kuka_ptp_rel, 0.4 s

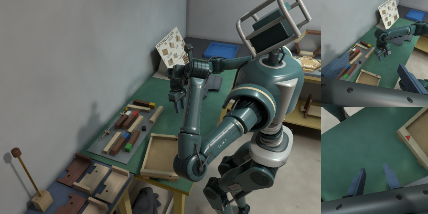R joints 67 10 -72 83 -104 103 -102, 428 8 141, -19 3 -98, 14 99 0, 40. L joints 54 71 3 136 -69 84 4, 326 211 484, 56 -61 -57, -81 -55 -21, 110. Torso joints 422. Base. Camera -50 995 989, 42 -68 -60, -86 -50 -3

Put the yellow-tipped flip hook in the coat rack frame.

R: PTP_REL {A1 0.00, A2 0.02, A3 0.00, A4 0.10, A5 0.00, A6 0.02, A7 0.08}
L: PTP_REL {A1 -0.07, A2 0.03, A3 0.16, A4 0.05, A5 0.07, A6 0.01, A7 0.03}
SET_base({forward 22.2, left -64.7, turn_left -10.95})
